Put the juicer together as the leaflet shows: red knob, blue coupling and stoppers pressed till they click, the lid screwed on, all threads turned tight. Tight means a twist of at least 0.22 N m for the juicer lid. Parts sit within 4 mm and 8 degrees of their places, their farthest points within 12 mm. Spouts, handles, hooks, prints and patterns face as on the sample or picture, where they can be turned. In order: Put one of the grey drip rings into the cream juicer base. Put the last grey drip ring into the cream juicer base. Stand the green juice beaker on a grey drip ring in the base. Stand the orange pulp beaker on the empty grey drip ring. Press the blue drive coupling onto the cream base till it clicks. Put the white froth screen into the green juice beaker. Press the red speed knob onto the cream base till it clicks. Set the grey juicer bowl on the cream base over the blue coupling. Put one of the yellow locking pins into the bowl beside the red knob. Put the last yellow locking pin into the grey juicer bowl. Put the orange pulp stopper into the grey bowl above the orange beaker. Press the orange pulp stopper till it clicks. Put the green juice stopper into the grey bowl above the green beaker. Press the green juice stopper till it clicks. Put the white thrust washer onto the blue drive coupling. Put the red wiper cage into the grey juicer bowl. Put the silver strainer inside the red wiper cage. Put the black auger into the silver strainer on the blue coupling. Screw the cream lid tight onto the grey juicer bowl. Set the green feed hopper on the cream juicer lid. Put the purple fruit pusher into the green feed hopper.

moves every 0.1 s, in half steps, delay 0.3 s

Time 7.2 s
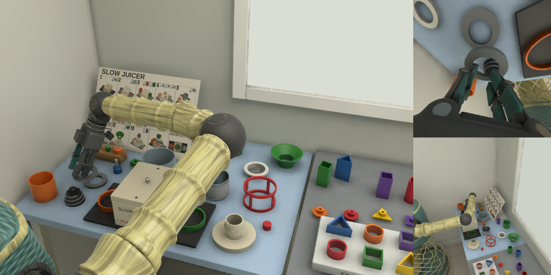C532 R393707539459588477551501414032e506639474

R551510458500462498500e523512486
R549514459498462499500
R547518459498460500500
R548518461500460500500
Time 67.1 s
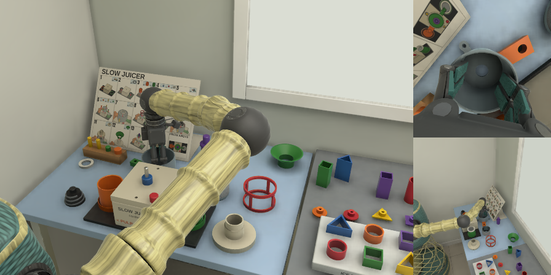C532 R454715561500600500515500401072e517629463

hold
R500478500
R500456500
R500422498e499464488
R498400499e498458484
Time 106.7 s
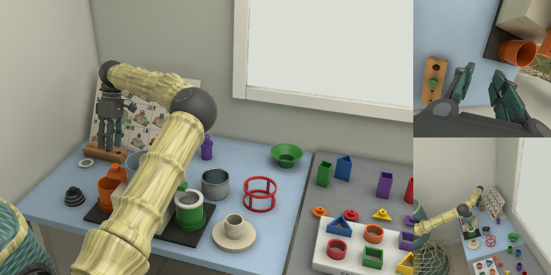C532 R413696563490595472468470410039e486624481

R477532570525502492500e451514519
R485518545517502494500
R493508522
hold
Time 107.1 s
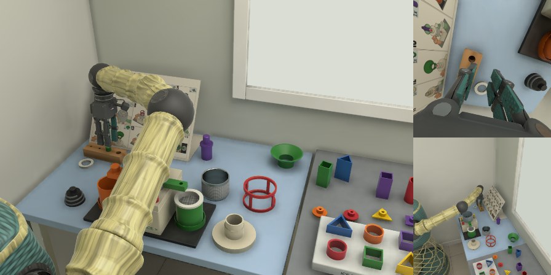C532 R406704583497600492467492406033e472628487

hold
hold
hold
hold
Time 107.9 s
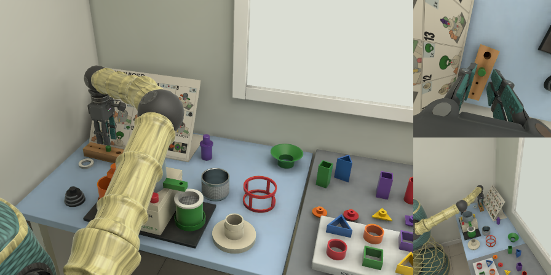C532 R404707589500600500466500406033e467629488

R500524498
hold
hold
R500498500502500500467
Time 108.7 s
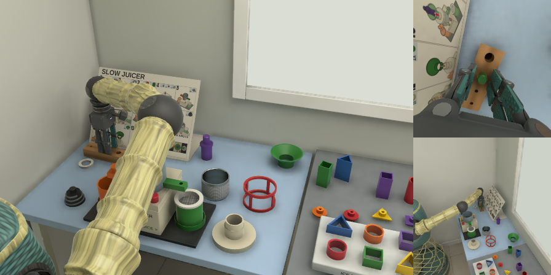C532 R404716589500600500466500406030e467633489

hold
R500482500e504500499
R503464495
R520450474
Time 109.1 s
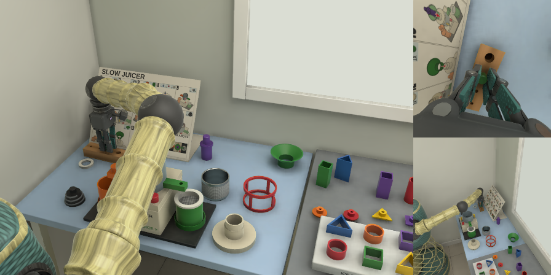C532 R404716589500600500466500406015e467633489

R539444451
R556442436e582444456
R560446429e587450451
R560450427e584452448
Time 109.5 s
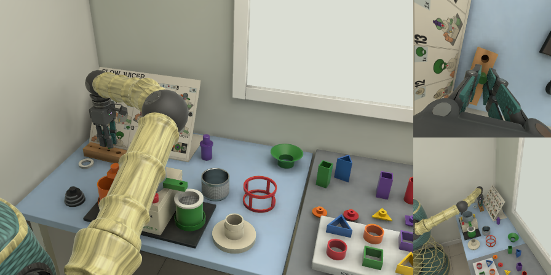C532 R407709586500600501466501406015e470629487

R560448427e579452445
R560448427e574454442
R560448427e573458438
R560450427e569462437
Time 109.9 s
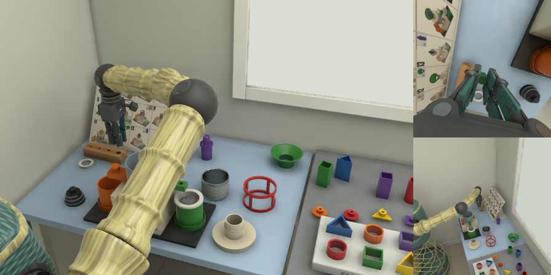C532 R418698573500600502466501406015e488617477

R560448427e568464433
R559448425e565468432
R558448427e562472428
R560448427e560474427
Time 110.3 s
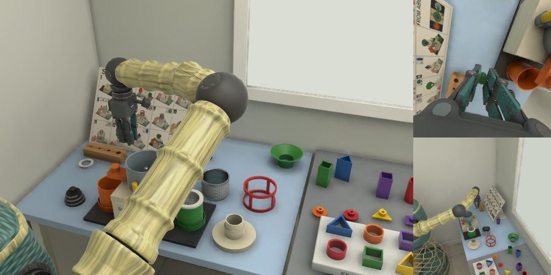C532 R432686555500600501466501406015e504608464

R560450427e559478425
R560450427e557480424
R560452427e554484420
R563460422e555490418
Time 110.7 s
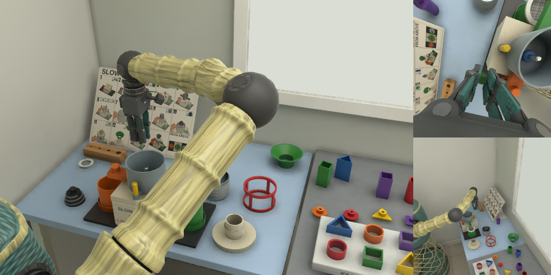C532 R445675539500600501466501406015e518601448

R564468420e557498415
R566480419e556506413
R568494419e556514413
R565516422e555524418
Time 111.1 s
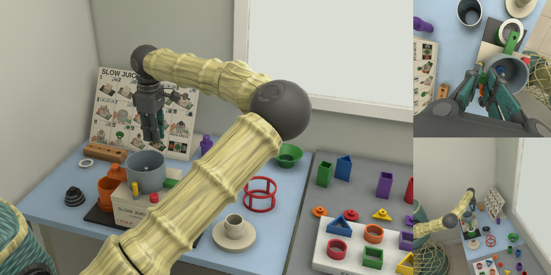C532 R458666523500600502466501406015e530598430

R558538429e552534429
R539568451e539540457
R520586474e525538485
R506574490
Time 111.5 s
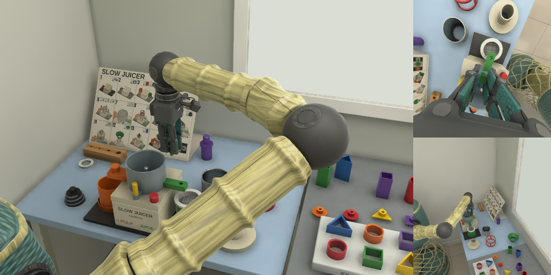C532 R472666506500600501466501406015e542601412

R501548498
R500522498
hold
hold
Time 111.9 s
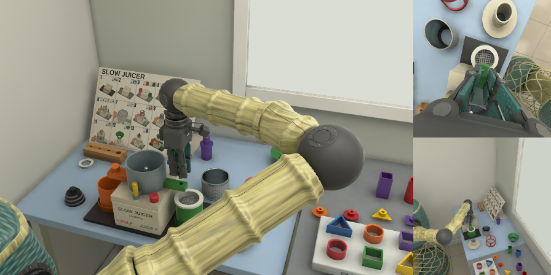C532 R476682501500600500466500406015e548608406

hold
hold
hold
R498498500
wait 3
R498502500
R500504500
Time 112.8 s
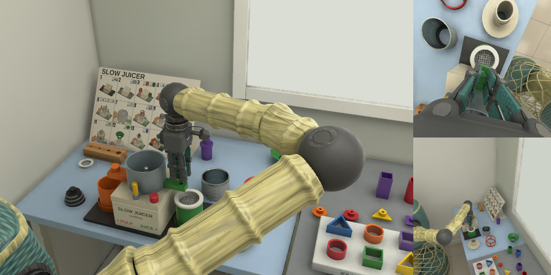C532 R476683501500600501466501406015e549609407

R500506500
R500508500
R498510500
R498512500
R498512500
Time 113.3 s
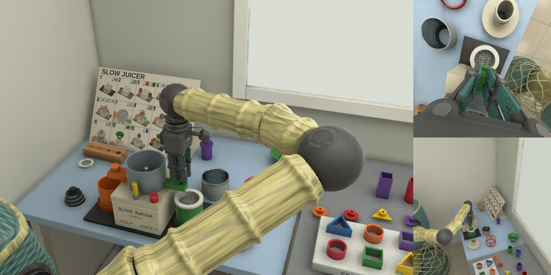C532 R476684501500600501466500406015e549609407

R500510500
R500506500
hold
hold
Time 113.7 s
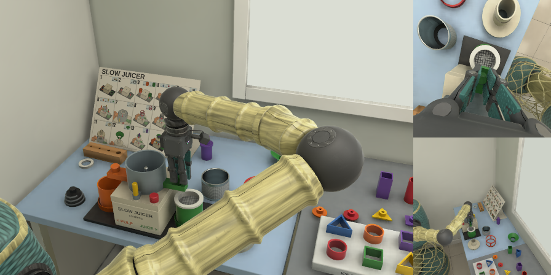C532 R476687501500600501466501406015e549610407

R498500499500500500539
R500500500498500500500
R502502500492500502500
R502504500483500506500e499512519
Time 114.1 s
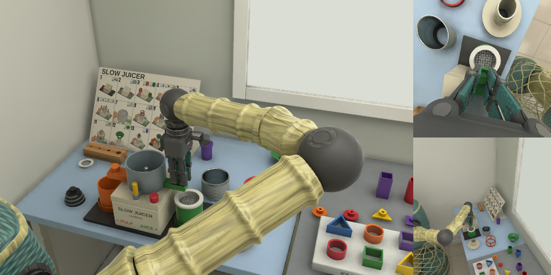C532 R476688501500600501466501406015e549610408

R504508501473500509500
R506508500470500512500
R504508499468500512500
R504508499466500511500
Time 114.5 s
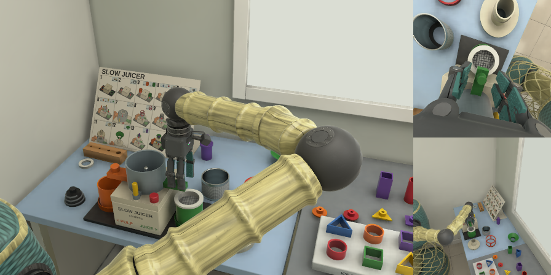C532 R476688501498600494466494406054e549611409

R506510500466500511500e489522544
R507510502466498513500
R508508500466500513500
R506506499468500510500
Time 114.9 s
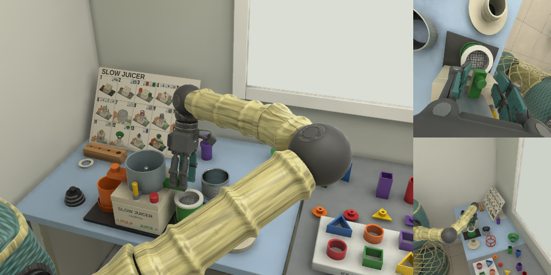C532 R478690501489595471468469411055e546613417

R502506500473500509500
R502506500479500507492
R502502500486500503500
R500500500494500501474
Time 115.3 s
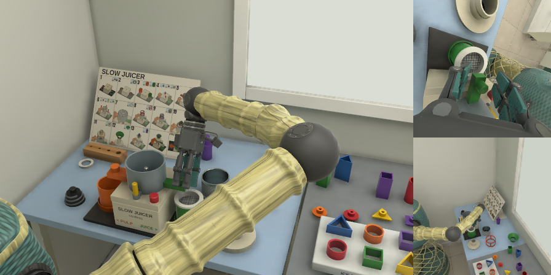C532 R480692501481584448472445421055e544618426

R498500499
hold
hold
hold
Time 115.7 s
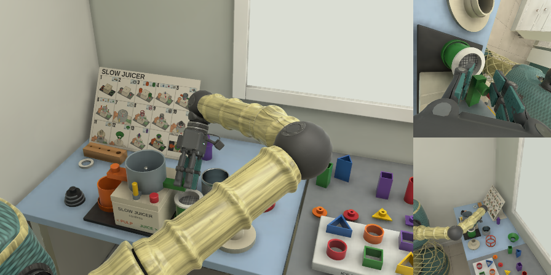C532 R480693501478577440474436428038e542620430

hold
hold
hold
hold
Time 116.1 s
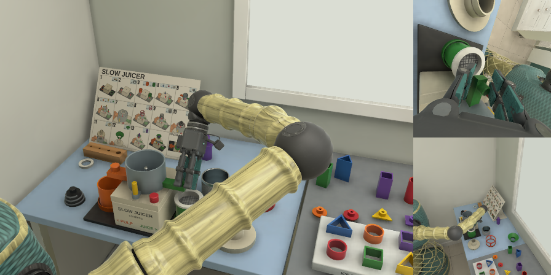C532 R480693501478577441474437427037e543620430

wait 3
R500500498
hold
hold
R500500498496498499517
hold
hold
R498500500
hold
hold
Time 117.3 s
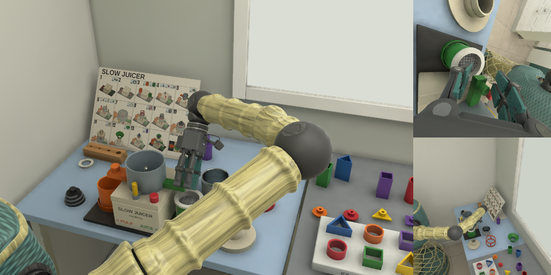C532 R480693501478577440474436428055e542620430

hold
R503486512
R508468525e494496508
R509446543e482486519
R504430555502498500500e457450532
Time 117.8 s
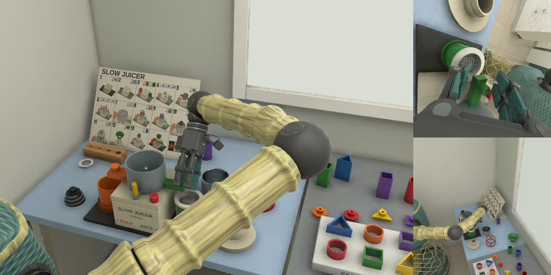C532 R480693501478576439475436428055e542620431

R478428561508488498500e428418543
R447434559514474497500e415416548
R426450556516466496500e419442554
R418468558516466496506e426466556
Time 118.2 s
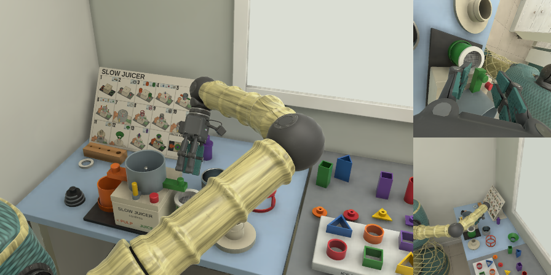C532 R482683509478577439475436428055e537615435

R414486561516468498500e430484559
R410498560518468499500e432492559
R408508561518466499500e434498556
R408516561517466502500e433504554
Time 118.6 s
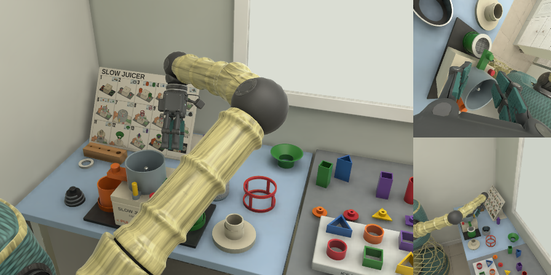C532 R468671522493583445490444418055e520602446

R412526560517466504500e437512553
R415536557517468504504e442516548
R417546554518468506500e446522547
R421556553518468506500e450528546
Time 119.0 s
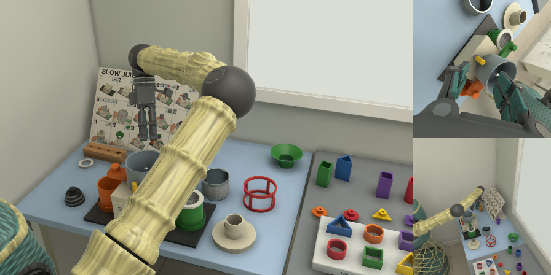C532 R449672535506589455512455412061e505602459

R423562553516468506500e453534543
R425562552517468508500e455536541
R422562551517466510500e456538538
R422560551515466511504e456540538
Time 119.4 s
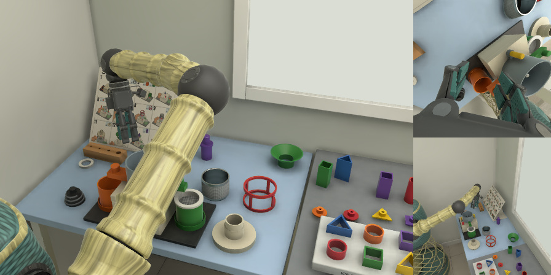C532 R431682547512594468535466413065e493606469

R424562550515468511500e456544538
R425562552515468511500e456548536
R423562553514468513500e457554534
R422562551514468513500e457554532
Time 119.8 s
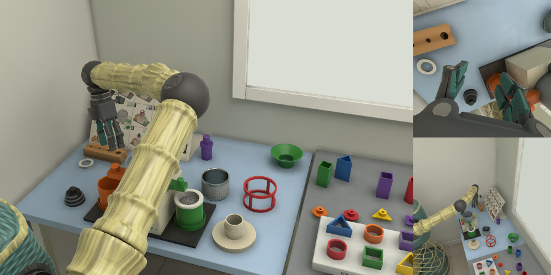C532 R414694559513598482557478421069e482614478

R424562550512468514500e456556530
R427558547512470514500e457556527
R446546539509476512500
R463530524506484509500
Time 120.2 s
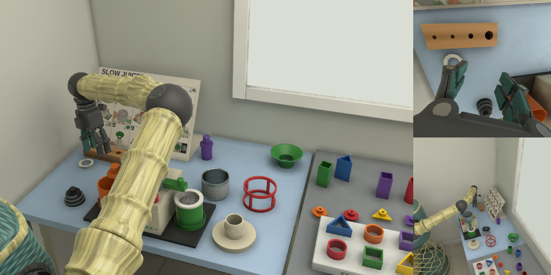C532 R398707570508599493576490436069e471625486

R485512512
R495504503
hold
hold
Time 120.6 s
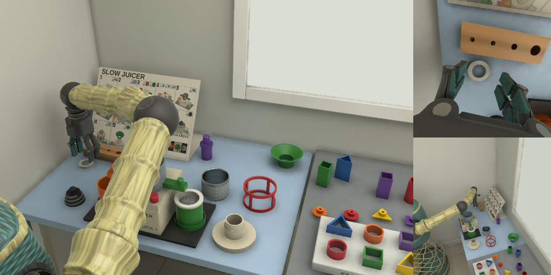C532 R386717578501600499587499450069e463635491

hold
R498514500
R498528500
R498536500
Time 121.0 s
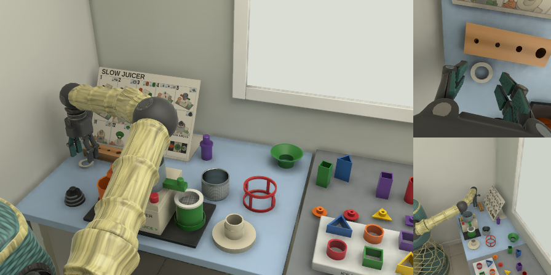C532 R385718579500600500587500451069e463635491

R500532500
R500520498
hold
R500500500
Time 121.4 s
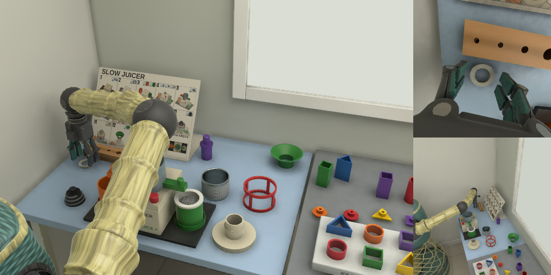C532 R384723579500600500587500451069e462638491

R500498500500498500476
hold
R500500500
hold
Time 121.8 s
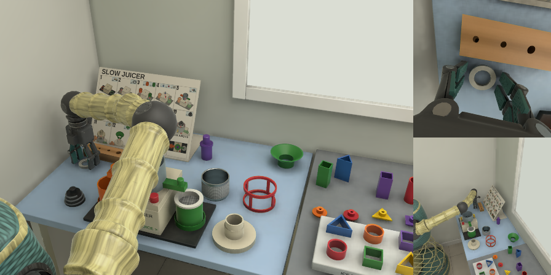C532 R384725579500600500587500451069e462639492

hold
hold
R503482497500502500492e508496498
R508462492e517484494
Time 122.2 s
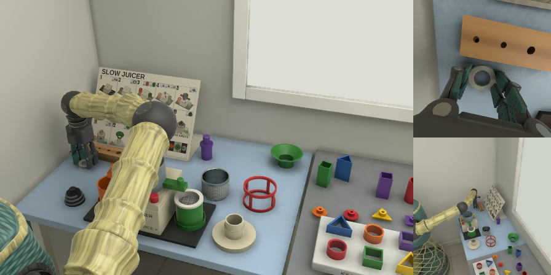C532 R385725579500600500587500451051e462639492

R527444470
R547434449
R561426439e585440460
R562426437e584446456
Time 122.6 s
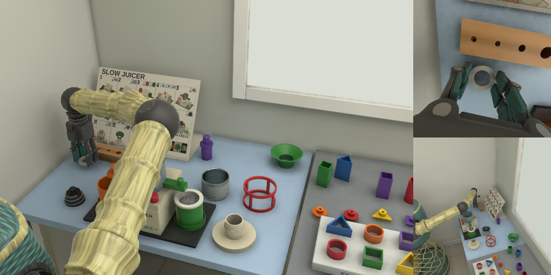C532 R386720577500600500587500451052e464637491

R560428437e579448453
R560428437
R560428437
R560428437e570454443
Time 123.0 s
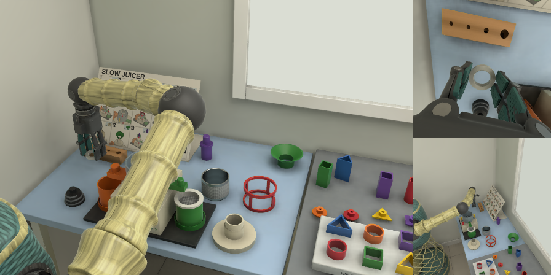C532 R398705564500600501587501451051e480625483

R560428437e570460441
R560428437e567460438
R560426437e562460437
R562428437e561464433
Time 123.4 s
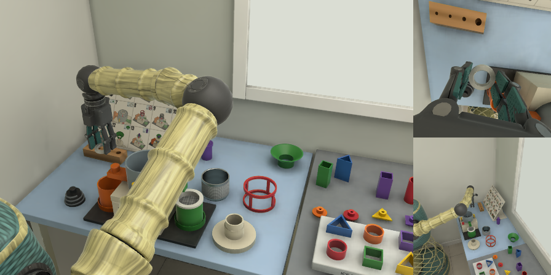C532 R411690551500600501587501451051e496613471

R566436434e565472430
R569446429
R572462426
R575480421e572496420
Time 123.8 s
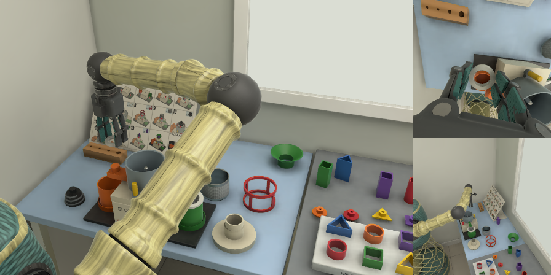C532 R424674537500600501587501451051e510605457

R577498421e575512421
R574512425
R555518442
R533516461
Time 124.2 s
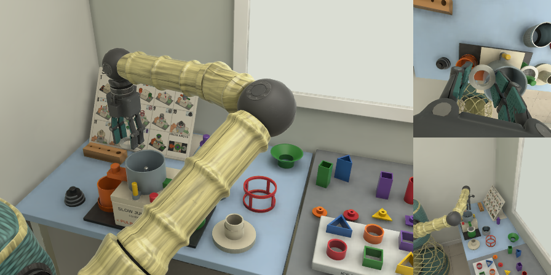C532 R440668521500600501587501451051e525602440

R516510481
hold
hold
R500500500500498500500
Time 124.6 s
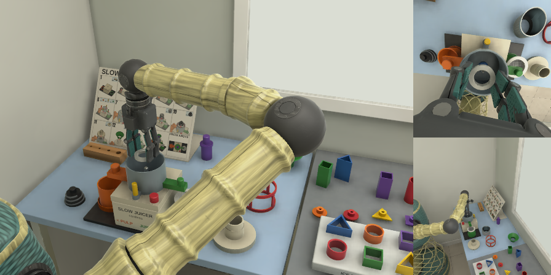C532 R450671510500600501587501451051e536604427

hold
hold
R498518500
R498538500e504520509
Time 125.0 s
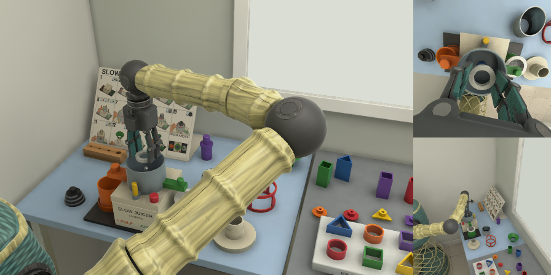C532 R451671510500600500587500452051e537605426

R498558500e507528513
R498566500e506528515
R498560500e505524513
R498550500
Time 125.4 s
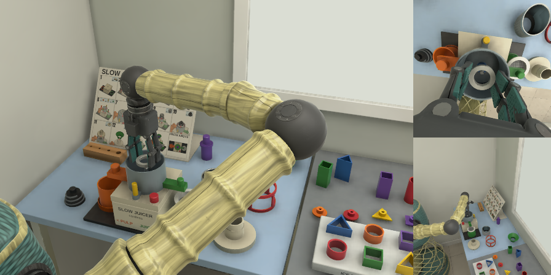C532 R451677510500600500587500451051e537607427

R498540500
R498530500
R500516500
hold
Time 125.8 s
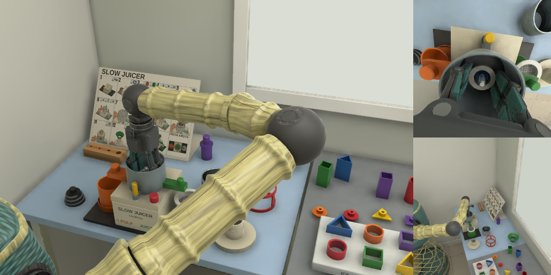C532 R451689510500600500587500451051e538612430

hold
hold
R498500500500500500510
R498500500500500500507
hold
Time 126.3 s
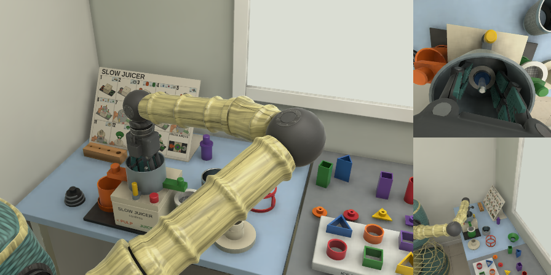C532 R451692510500600500587500451051e539613431

hold
hold
hold
R500482498
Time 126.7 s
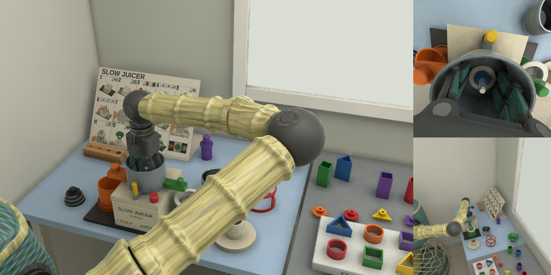C532 R450693510500600500587500451058e538613431

R500462500e500488492
R500432500e498478486
R502412500e495468481
R511402501e496466476
R524410504e501474473
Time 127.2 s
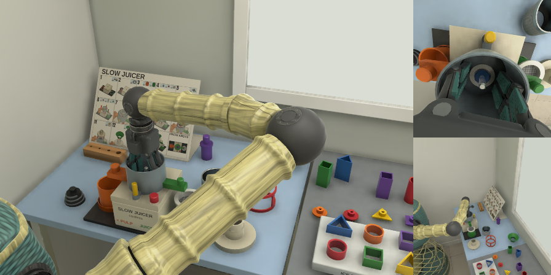C532 R450689510500600500587500451058e538612430

R556440510e516492465
R588472513500502500495e529512460
R603498515e537526458
R603514515500500500493e534532462
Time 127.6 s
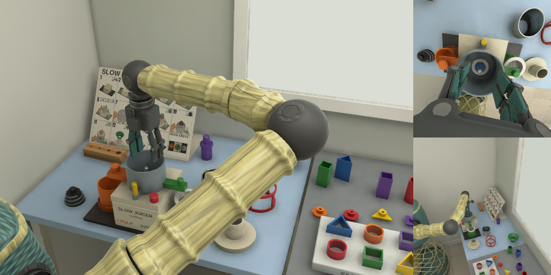C532 R453669510500600501587501451058e538605425

R597532515e531534469
R592544514e528536474
R590554514e527538477
R588556513500500498496e525540477
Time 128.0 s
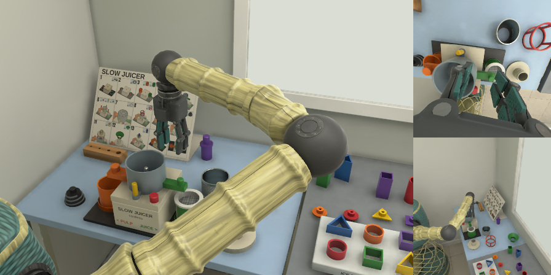C532 R474667513499600500587501451048e545610416

R588554513e524538480
R588554513e520534480
R588554513e518534483
R586554513502502500494e516534483
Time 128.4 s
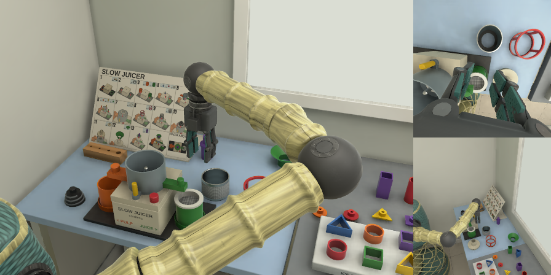C532 R493678516499600500587501451044e551618411

R586554513e515532486
R586554513e514534490
R586552513
R582550512500500498500
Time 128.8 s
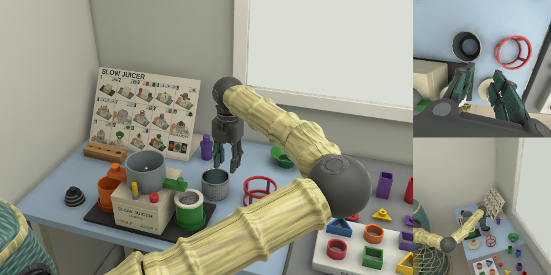C532 R513689519499600500587501451038e555626407

R560538509
R537524507
R517510504
hold
